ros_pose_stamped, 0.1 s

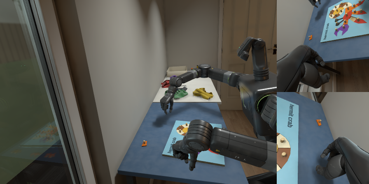R 560 -137 109, 0 0 -100, 63 78 0, 12, tips 15 28 124, 15 66 126, 6 43 74, -10 40 66, -22 40 59. L 418 420 152, 0 0 -100, -45 89 0, 12, tips 15 -27 124, 16 -66 125, 7 -44 74, -10 -40 66, -22 -39 60. Base. Camera 407 981 639, 29 -91 -30, -96 -27 -11
right_pose: {position: {x: 0.5600, y: -0.1372, z: 0.1088}, orientation: {x: -0.333, y: -0.943, z: -0.001, w: 0.000}}
right_gripper: {position: 0.0115}
right_thumb: {thumb_x: 0.0149, thumb_y: 0.0280, thumb_z: 0.1243}
right_index: {index_x: 0.0148, index_y: 0.0660, index_z: 0.1259}
right_middle: {middle_x: 0.0063, middle_y: 0.0430, middle_z: 0.0737}
right_ring: {ring_x: -0.0098, ring_y: 0.0403, ring_z: 0.0658}
right_little: {little_x: -0.0217, little_y: 0.0396, little_z: 0.0593}
left_pose: {position: {x: 0.4184, y: 0.4199, z: 0.1522}, orientation: {x: 0.232, y: -0.973, z: 0.001, w: 0.001}}
left_gripper: {position: 0.0125}
left_thumb: {thumb_x: 0.0152, thumb_y: -0.0274, thumb_z: 0.1241}
left_index: {index_x: 0.0156, index_y: -0.0659, index_z: 0.1250}
left_middle: {middle_x: 0.0066, middle_y: -0.0437, middle_z: 0.0742}
left_ring: {ring_x: -0.0099, ring_y: -0.0404, ring_z: 0.0661}
left_little: {little_x: -0.0216, little_y: -0.0389, little_z: 0.0595}
base: {forward: 0.0000, left: 0.0000, turn_left: 0.000}

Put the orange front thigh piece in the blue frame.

right_pose: {position: {x: 0.5891, y: -0.0807, z: 0.0966}, orientation: {x: -0.358, y: -0.934, z: 0.000, w: 0.000}}
right_gripper: {position: 0.0117}
right_thumb: {thumb_x: 0.0149, thumb_y: 0.0272, thumb_z: 0.1243}
right_index: {index_x: 0.0146, index_y: 0.0663, index_z: 0.1254}
right_middle: {middle_x: 0.0062, middle_y: 0.0431, middle_z: 0.0737}
right_ring: {ring_x: -0.0099, ring_y: 0.0404, ring_z: 0.0659}
right_little: {little_x: -0.0214, little_y: 0.0395, little_z: 0.0589}
left_pose: {position: {x: 0.4184, y: 0.4200, z: 0.1523}, orientation: {x: 0.232, y: -0.973, z: 0.001, w: 0.000}}
left_gripper: {position: 0.0121}
left_thumb: {thumb_x: 0.0151, thumb_y: -0.0275, thumb_z: 0.1241}
left_index: {index_x: 0.0155, index_y: -0.0657, index_z: 0.1249}
left_middle: {middle_x: 0.0066, middle_y: -0.0439, middle_z: 0.0743}
left_ring: {ring_x: -0.0100, ring_y: -0.0401, ring_z: 0.0658}
left_little: {little_x: -0.0211, little_y: -0.0390, little_z: 0.0592}
base: {forward: 0.0000, left: -0.0001, turn_left: 0.000}
